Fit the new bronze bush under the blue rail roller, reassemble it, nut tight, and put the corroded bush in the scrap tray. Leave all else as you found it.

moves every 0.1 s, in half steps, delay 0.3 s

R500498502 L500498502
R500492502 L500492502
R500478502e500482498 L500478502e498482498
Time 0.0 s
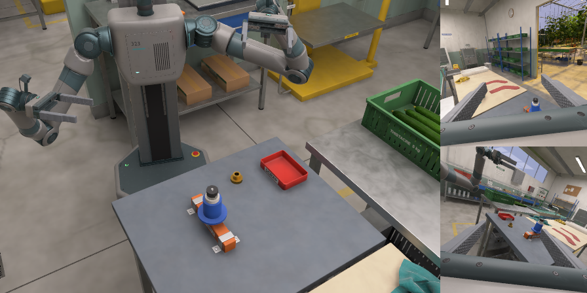C540 R385698535599507486488480403128e313765589 L536638535490507401401493509128e583706619

R500460502e500462498 L498460504e498464498
R498444502e500446498 L498444504e498448498
R498436504e498440496 L498436504e498440496
R498438502e498440496 L500436502e498440496
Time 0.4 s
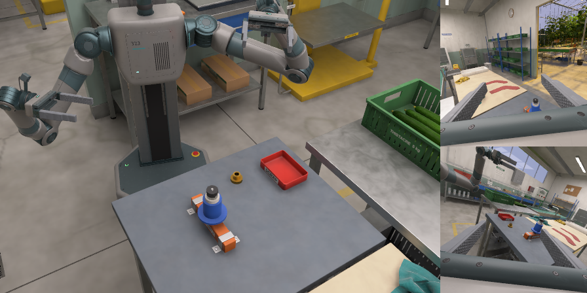C540 R386695535599507486487480403128e313763588 L536635535490507401401493509128e583703619

R500446502e502446500 L500446502e500448500
R500464502e505462507 L500464502e500466504
hold
hold
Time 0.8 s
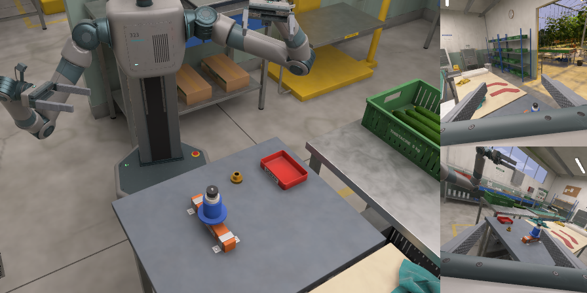C540 R385684535599507486488480403128e313753588 L536624535490507401401493509128e583693618

hold
hold
hold
hold
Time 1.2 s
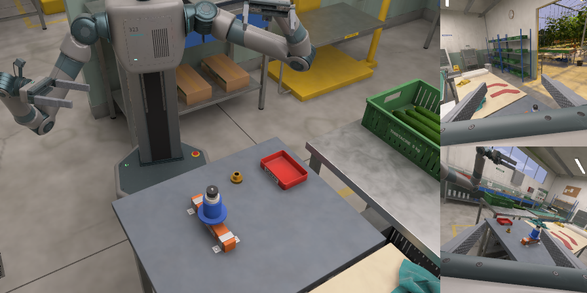C540 R385683535599507486487480403128e313750589 L536623535490507401401493509128e583691619

B505500498
R500498502 B516501492
B531501484
B542501479
B546501477
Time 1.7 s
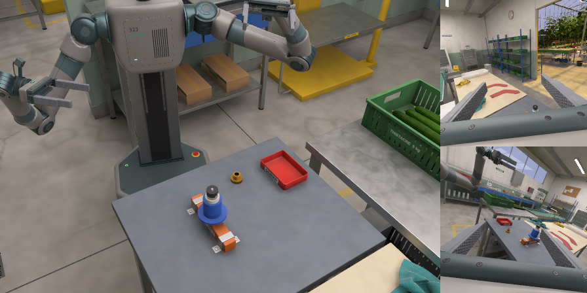C540 R385682534599507485487480403128e313750587 L536622533489507401401493510128e583691615

B541501479
B530501485
B514500493
hold
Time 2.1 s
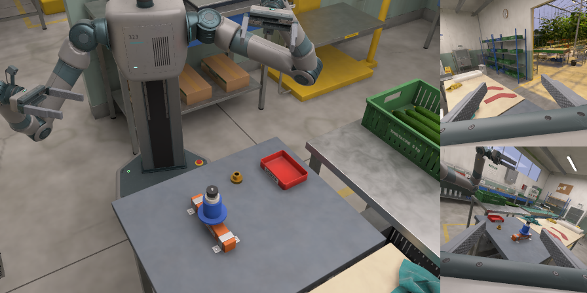C540 R381684515597507478480481404128e313750577 L532624502482508402402492517128e584691587

hold
hold
hold
hold
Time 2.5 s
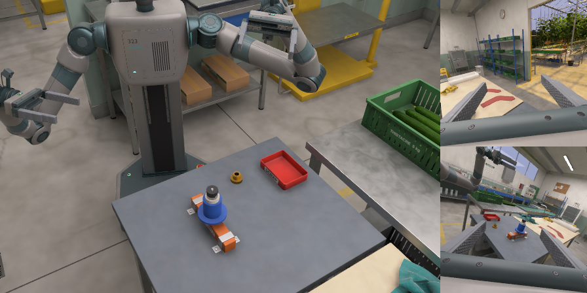C540 R380683517597507477479480404128e313750575 L530622504482507402402493518128e585690582

hold
hold
hold
hold
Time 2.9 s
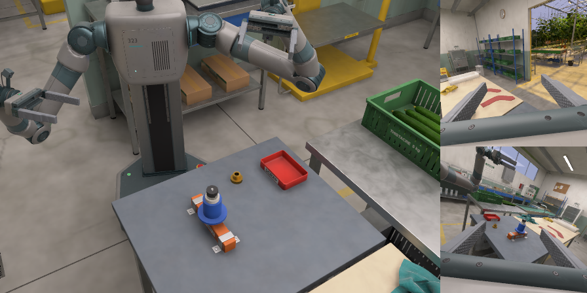C540 R380683515597507478479480404128e313750575 L531624501482507402402493518128e584691582

hold
L495510495505500495460
L489522489509500489460
L481540478518502482460
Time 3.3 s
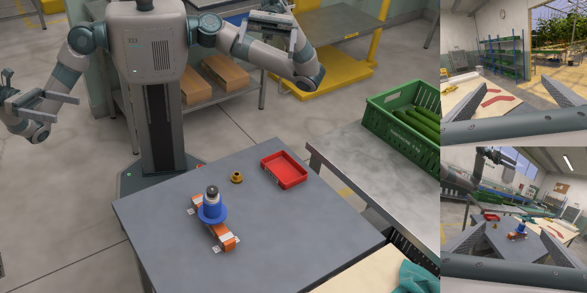C540 R380683515597507477479480404128e313750575 L531623502482507402402493518128e584691582

L474554467525504475477
L469566460530506471500
L469572458532506468500
L467574460534508468500
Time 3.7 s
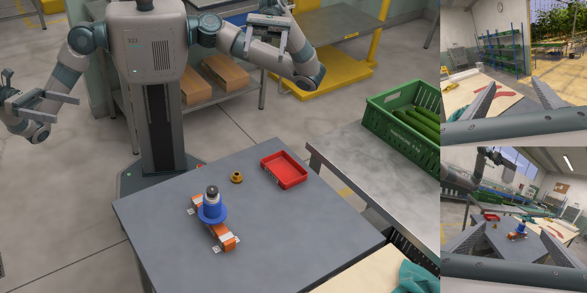C540 R380683515597507477479480404128e313750575 L528629499482517403402500518065e584688580

L469574460534510468500
L469574460534512470500
L469572460534512470500
L469572460534514470500
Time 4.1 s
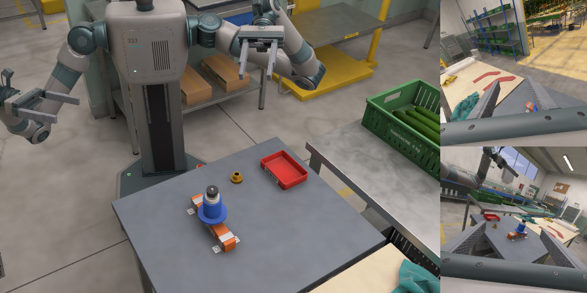C540 R380683515597507477479480404128e313750575 L523641491483538409404514524065e581683573

L466572462534514470500
L466572462534516472500e469468456
L468572462534516472500e474464463
L468570464533518474500e474462465
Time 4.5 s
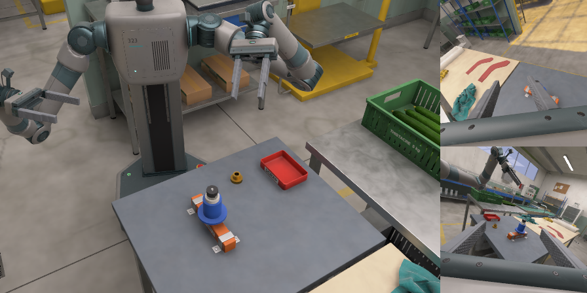C540 R380683515597507477479480404128e313750575 L518654484485558420409524535065e576679565

Re502500496 L470570464533520474500e470458462
L468570464535522476500e467458460
Re504500497 L470570464535522478500e462454461
Re504500497 L470568464535522478500e455462454
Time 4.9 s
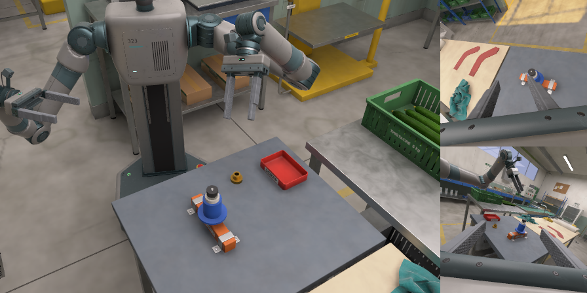C540 R380683515597507477479480404128e313750575 L512666477488575434418530549065e571673559

L470568464535522480500e447462451
Re500498502 L468568464535524480500e443464451
L470568464534524482500e439470450
L470564466534524484500e433466450
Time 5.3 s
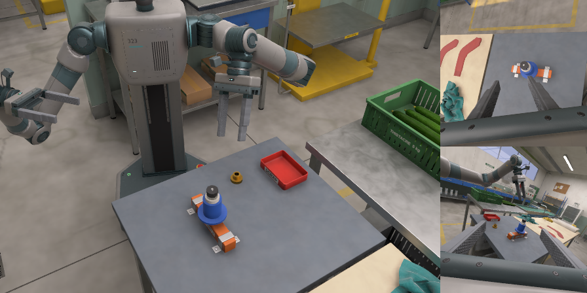C540 R380683515597507477479480404128e313751575 L506680470491589456431527567065e564666551

L470566466534524486500e422472444
L470566466536526486500e412476443
L470564464536526488500e404470444
L472564466533526490500
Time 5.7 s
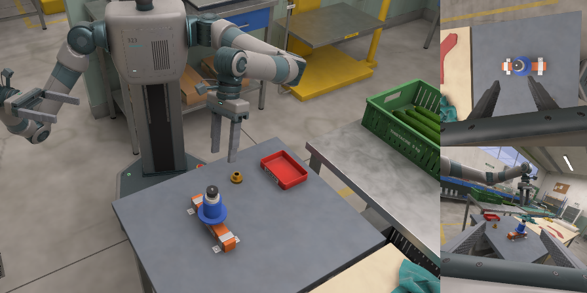C540 R380683515597507477479480404128e313750575 L502690464495596473442519579065e553660543

L475564471529522491500
L482562480521516494500
L491554489513510495500
L498536498
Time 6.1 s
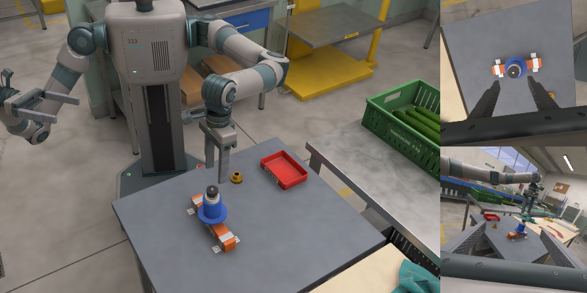C540 R380683515597507477479480404128e313750575 L497701458498600494455504589065e538657534

hold
hold
hold
hold
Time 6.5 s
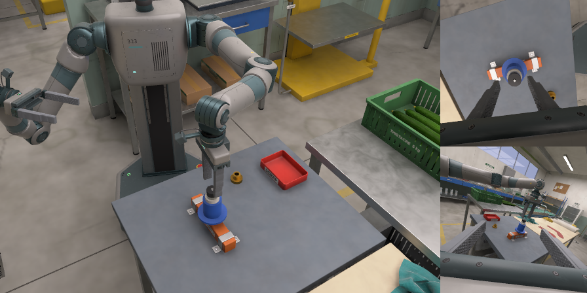C540 R380683515597507477479480404128e313750575 L496708456500600500459500591065e532659531

hold
hold
hold
L503496504
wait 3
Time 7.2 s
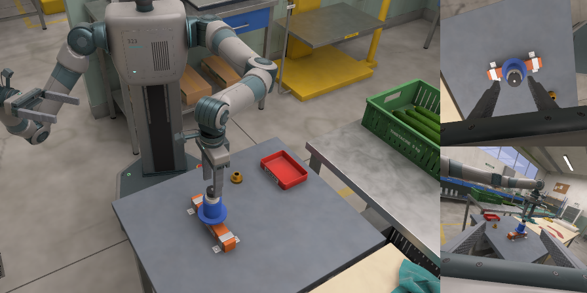C540 R380683515597507477479480404128e313750575 L496708456500600500459500591065e532659531

L502498504500506500489
L500500504500514500500
L500502504500524500500
L500504504500532500500
L500504504500538500500
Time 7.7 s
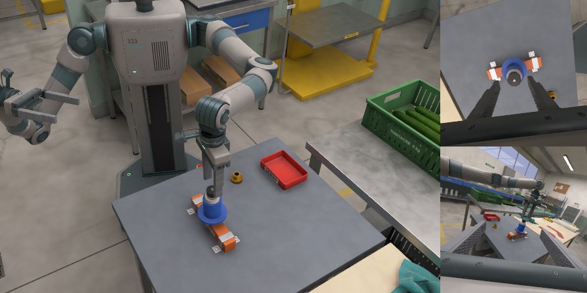C540 R380683515597507477479480404128e313750575 L496708457500600500461500592054e533659531

L502506504500542500500
L502506504500542502500
L502506504500542502500
L502506504500540500500
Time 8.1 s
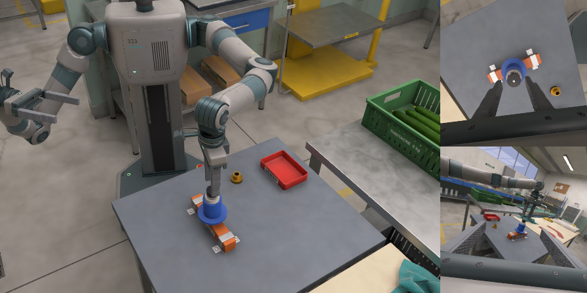C540 R380683515597507477479480404128e313750575 L495709457500600500478500598054e533660531

L502510504500536500500
L502520502500524500500
L502526502500514500500
L502522502
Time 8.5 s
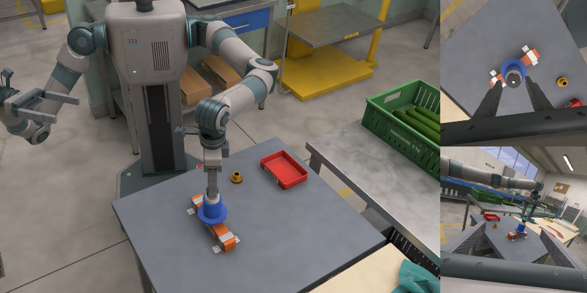C540 R380683515597507477479480404128e313750575 L495711457500600500505500600054e533660532

hold
hold
hold
L502498504500498500469
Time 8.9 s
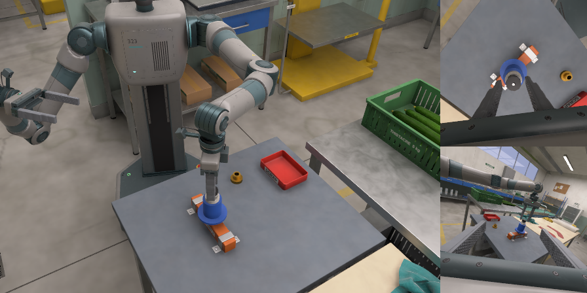C540 R380683515597507477479480404128e313750575 L495714457500600500511500599054e534662532

hold
hold
hold
hold
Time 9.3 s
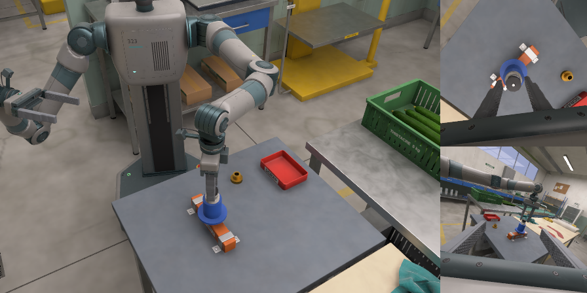C540 R380683515597507477479480404128e313750575 L495715457500600500510500599035e534662532

L502498504500500500500
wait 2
L502498504500480500500
L502498504500456500500
L502498502500418500500
L504498502500388500500
L502498504500366500500
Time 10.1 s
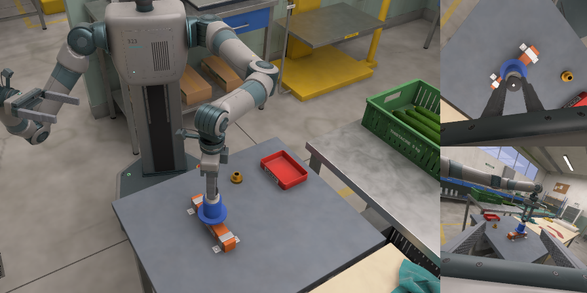C540 R380683515597507477479480404128e313750575 L495715457500600500502500600035e534663532

L502498504500358500500
L502498504500354500500
L502498504500354500500
L502498504500354500500
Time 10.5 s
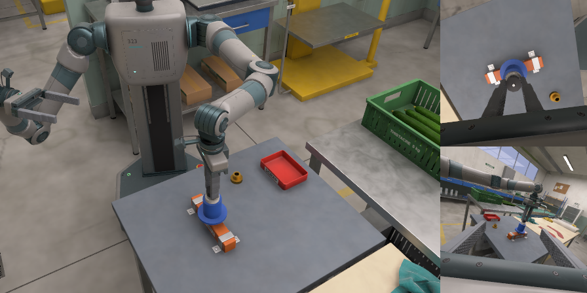C540 R380683515597507477479480404128e313750575 L495715457500600500447500585033e534663532

L502498504500354500500
L502498504500354500500
L502498504500354500500
L502498504500356500500
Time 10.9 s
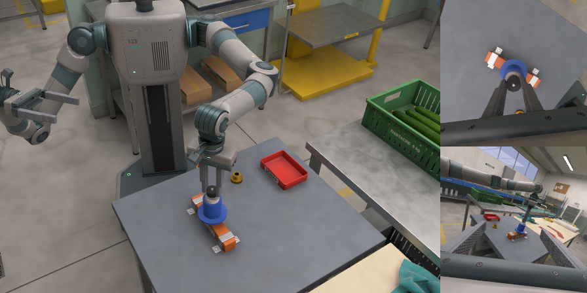C540 R380683515597507477479480404128e313750575 L495714457500600500401500517033e533663531

L502498504500356500500
L502498504500356500500
L502498504500354500500
L502498504500354500500
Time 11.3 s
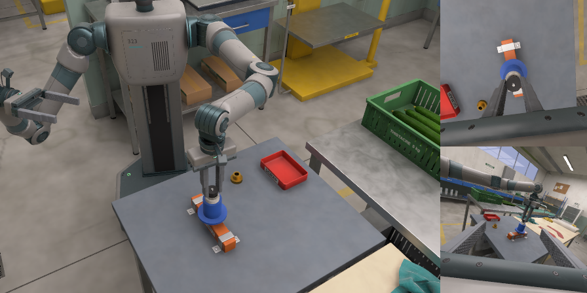C540 R380683515597507477479480404128e313750575 L495714457500600500421500439033e533664531

L500498504500354500500e491512495
L500498504500354500500
L500498504500362500500
L500498504500402500500
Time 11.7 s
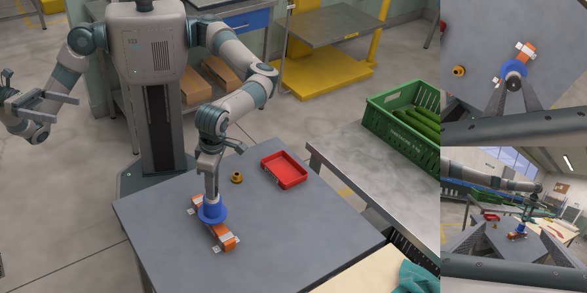C540 R380683515597507477479480404128e313750575 L495714457500600500503500400033e533665531

L500498504500446500500
hold
hold
hold
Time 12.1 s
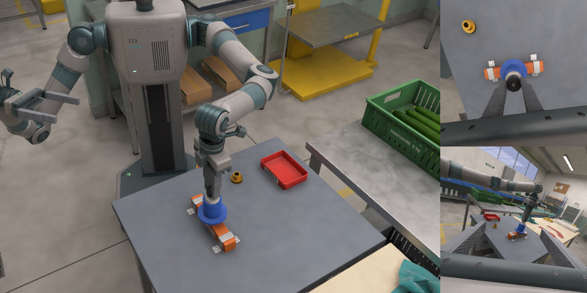C540 R380683515597507477479480404128e313750575 L495714457500600500559500419033e533666531

hold
L502498502500506500514
L500498502500520500500
L502498502500558500500
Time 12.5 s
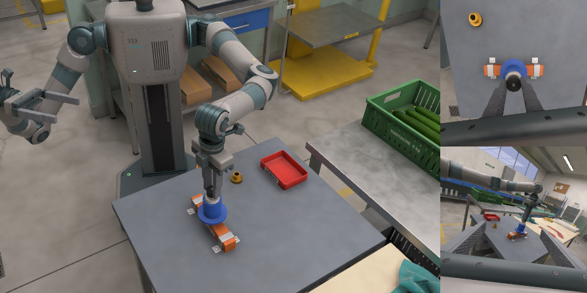C540 R380683515597507477479480404128e313750575 L495714457500600500563500422033e533666531

L502498502500598500500
L504498502500628500500
L504498502500640500500
L502498502500644500500
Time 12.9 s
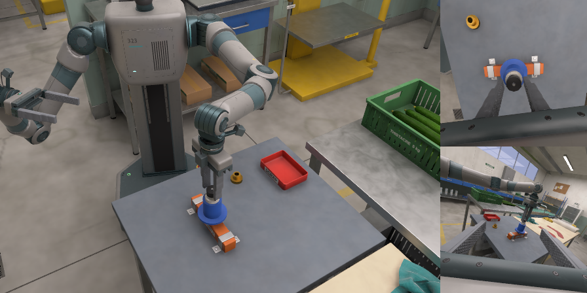C540 R380683515597507477479480404128e313750575 L495714457500600500548500412047e533666531

L500498504500646500500
L500498504500646502500
L502498502500646502500
L504498502500646502500
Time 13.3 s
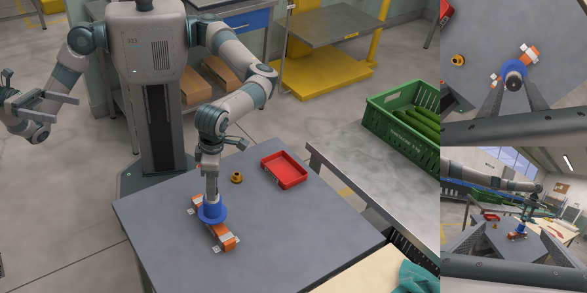C540 R380683515597507477479480404128e313750575 L495714457500600500471500404047e533664531

L502498502498646500500
L502498502498646500500
L502498502498644500500
L502498502500644500500
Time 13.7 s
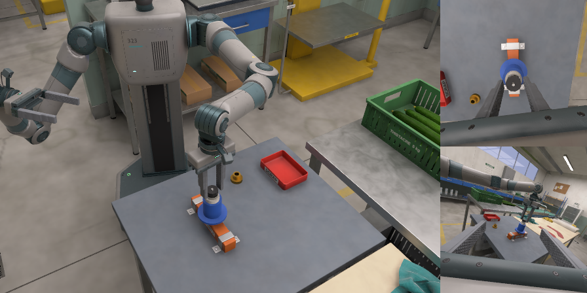C540 R380683515597507477479480404128e313750575 L495714457500600500405500468047e533664531

L502498504500646500500
L502498504500646500500
L502498502500646500500
L502498502500646500500
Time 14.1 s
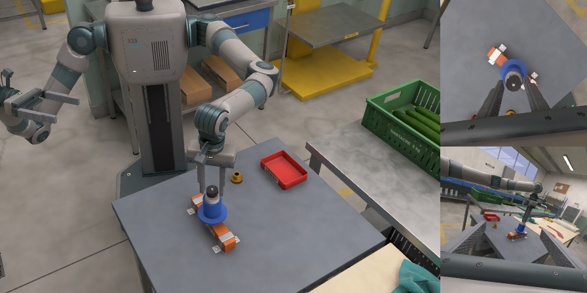C540 R380683515597507477479480404128e313750575 L495714457500600500408500539047e534663532

L502498502500646500500
L502498504500646500500
L502498504500646500500
L502498504500646500500
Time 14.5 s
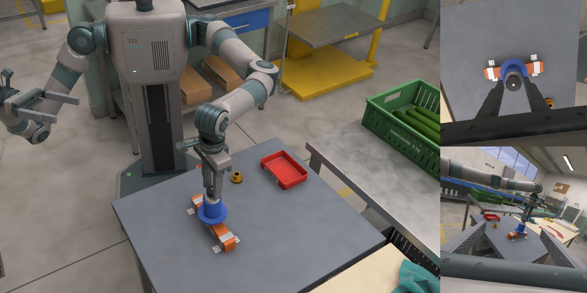C540 R380683515597507477479480404128e313750575 L495714457500600500467500594047e534662532

L502498502500646500500
L502498502500646500500
L502498502500644500500
L500498502500644500500
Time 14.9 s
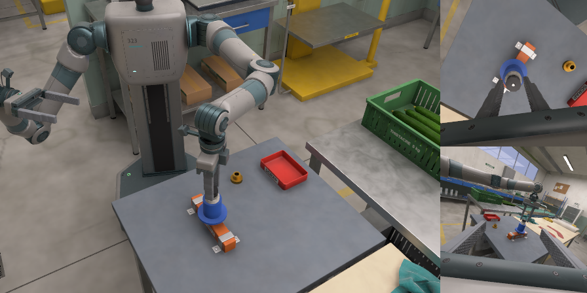C540 R380683515597507477479480404128e313750575 L495714457500600500548500588047e534662532

L502498502500640500500
L502498502500618500500
L502498502500586500500
L502498502500550500500
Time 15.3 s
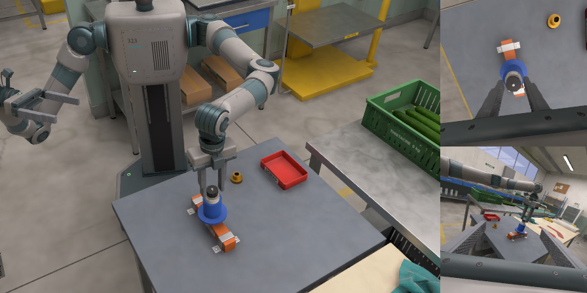C540 R380683515597507477479480404128e313750575 L495714457500600500599500514047e534661532

L502498504500522500477
L502498504500500500500
L502498504500480500500
L502498504500442500500
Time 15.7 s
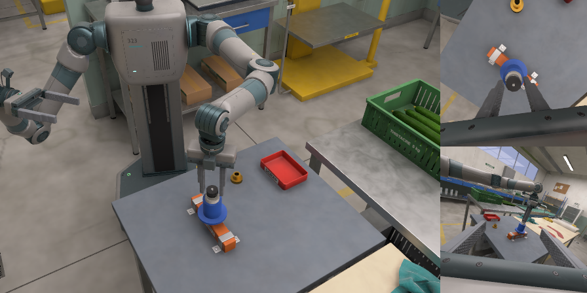C540 R380683515597507477479480404128e313750575 L495714457500600500597500476047e534661532

L502498504500404500500
L502498504500378500500
L502498504500366500500
L502498504500362500500
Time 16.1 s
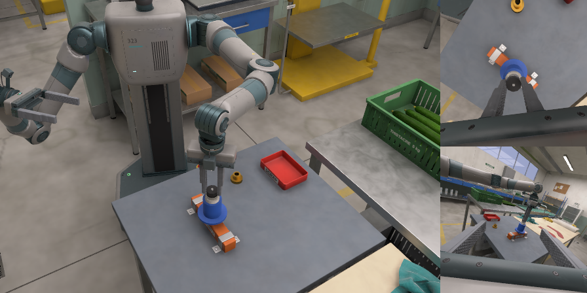C540 R380683515597507477479480404128e313750575 L495714457500600500600500493034e534661532

L502498504500362500500
L502498504500362500500
L502498504500362500500
L502498504500360500500e493510495
